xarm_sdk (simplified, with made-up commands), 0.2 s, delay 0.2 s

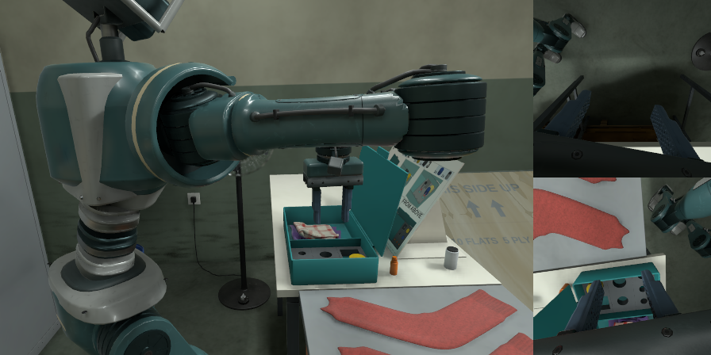R 329 -263 1024, 1 2 -100, -79 62 0, 49. L 369 336 992, 3 -4 -100, 84 55 0, 76. Base. Camera -226 -664 1309, 66 70 -28, 73 -69 -3
right.set_servo_cartesian([329.3, -263.1, 1023.8, 180.0, 1.3, -128.2])
right.set_gripper_position(375)
left.set_servo_cartesian([369.3, 336.1, 991.5, 179.9, 3.0, 123.0])
left.set_gripper_position(589)
base.move(0.0, 0.0, 0.0)

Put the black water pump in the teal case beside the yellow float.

right.set_servo_cartesian([329.7, -263.3, 1023.4, 179.9, 1.3, -128.1])
left.set_servo_cartesian([369.5, 335.8, 991.4, 179.8, 3.1, 123.0])
base.move(40.1, 62.8, -12.4)
